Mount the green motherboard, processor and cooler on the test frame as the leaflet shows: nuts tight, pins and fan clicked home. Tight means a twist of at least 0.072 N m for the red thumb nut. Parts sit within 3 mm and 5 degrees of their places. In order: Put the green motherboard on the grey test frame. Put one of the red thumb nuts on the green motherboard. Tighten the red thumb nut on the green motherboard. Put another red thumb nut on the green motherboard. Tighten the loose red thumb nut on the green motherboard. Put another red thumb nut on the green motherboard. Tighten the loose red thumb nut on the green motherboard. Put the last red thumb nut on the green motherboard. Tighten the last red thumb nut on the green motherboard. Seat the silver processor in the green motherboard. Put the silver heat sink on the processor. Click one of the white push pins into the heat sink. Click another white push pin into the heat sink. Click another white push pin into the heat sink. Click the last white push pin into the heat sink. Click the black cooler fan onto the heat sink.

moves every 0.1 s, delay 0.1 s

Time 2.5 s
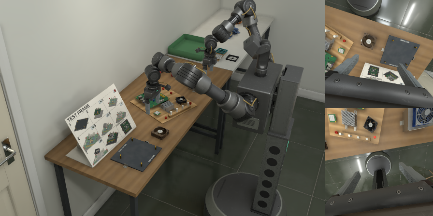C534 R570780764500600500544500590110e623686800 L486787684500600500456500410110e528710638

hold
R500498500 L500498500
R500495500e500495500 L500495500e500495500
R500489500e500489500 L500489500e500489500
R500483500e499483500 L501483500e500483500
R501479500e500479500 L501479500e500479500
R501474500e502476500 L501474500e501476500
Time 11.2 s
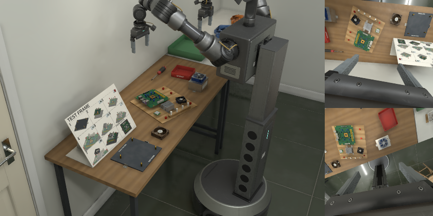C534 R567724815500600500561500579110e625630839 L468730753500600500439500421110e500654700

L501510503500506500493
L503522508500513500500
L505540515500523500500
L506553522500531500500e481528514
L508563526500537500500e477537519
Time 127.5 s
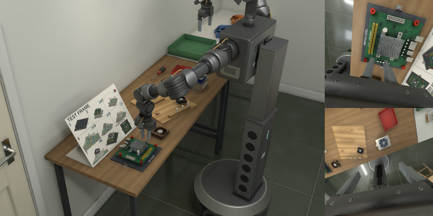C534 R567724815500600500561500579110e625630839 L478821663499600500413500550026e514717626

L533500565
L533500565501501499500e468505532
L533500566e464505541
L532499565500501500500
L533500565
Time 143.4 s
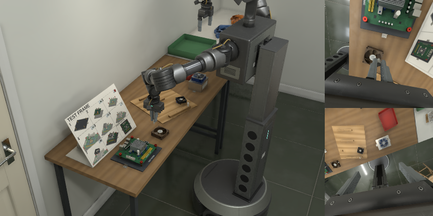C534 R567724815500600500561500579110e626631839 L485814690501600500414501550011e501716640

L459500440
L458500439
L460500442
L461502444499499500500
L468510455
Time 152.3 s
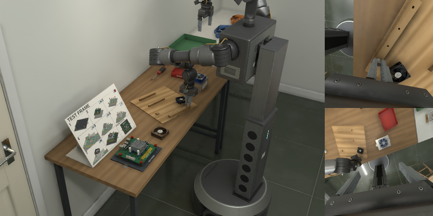C534 R567724815500600500561500579110e626631839 L542834765500600500415501553011e493738741

L500477499
L496462494
L491454485e488458491
L481459469500499500500e481461469
L472473453e477472445
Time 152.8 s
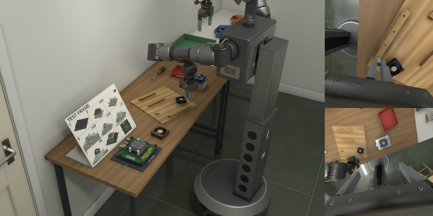C534 R567724815500600500561500579110e626631839 L541821763500600500415500553011e490727740

L465488440
L462496436500499500500
L461500434
L462500435
L463500436499499500500e513493396
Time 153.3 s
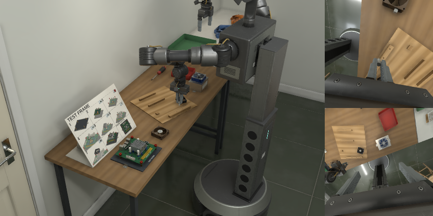C534 R567724815500600500561500579110e626631839 L524814736501600500415500552011e480720703

L462500435e524492396
L462500435500499501500e535493402
L462500435500499501500e542495412
L462500435e546496421
L461500436500499500500
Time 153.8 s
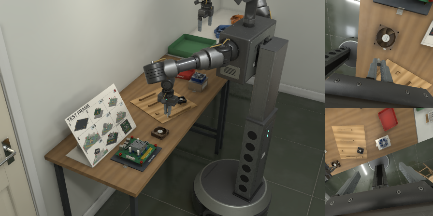C534 R567724815500600500561500579110e626631839 L505814706500600500414500551011e491717654

L462500436500499501500
L462500436
L463500438499499501500
L463501440
L470510450
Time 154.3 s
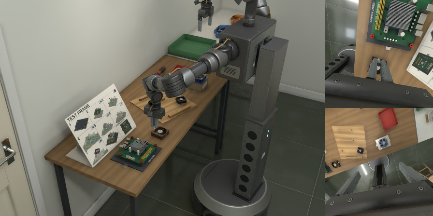C534 R567724815500600500561500579110e625630839 L486814675500600501413500549011e511716628

L478519464
L488524481
L494523493
L499516500
L501509501
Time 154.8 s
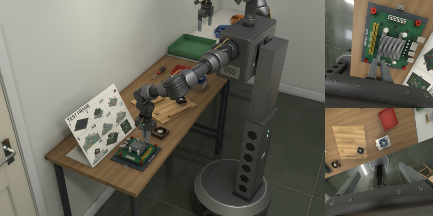C534 R567724815500600500561500579110e625630839 L476823660500600500413500549011e513717627

L501503501
hold
hold
hold
hold
hold
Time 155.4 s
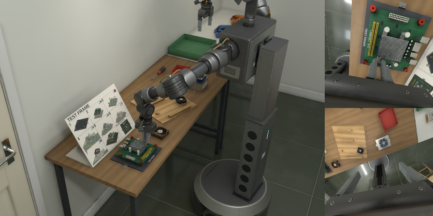C534 R567724815500600500561500579110e625630839 L476825660500600500413500549011e512718628

L500501500
L500502500
L501504500500499499500
L501504500
L500504500
L500504500
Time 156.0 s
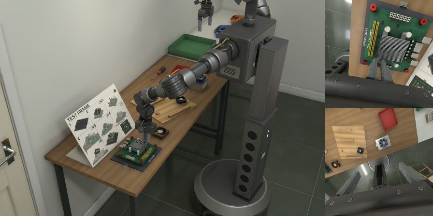C534 R567724815500600500561500579110e625630839 L476826660501600500412501548011e511718629

L500504500
hold
hold
hold
L500505500
L500507500
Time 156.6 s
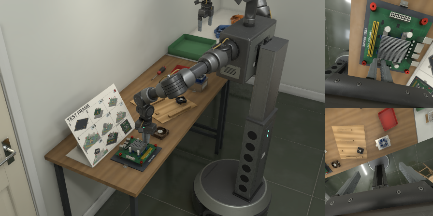C534 R567724815500600500561500579110e625630839 L476827660500600500412501548011e511718629

L500509500
L500509500
L500511500
L500513500
hold
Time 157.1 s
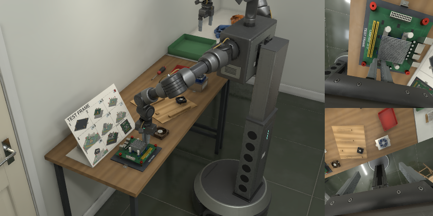C534 R568724815500600500561500579110e625630839 L476828660500600499412500548011e510718630

hold
L501503500
L501499500
L501498500
hold
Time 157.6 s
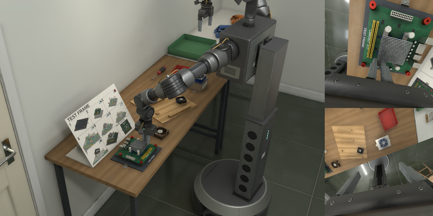C534 R567724815500600500561500579110e625631839 L476829660500600500412500548011e510718630

hold
hold
hold
L501499500
hold
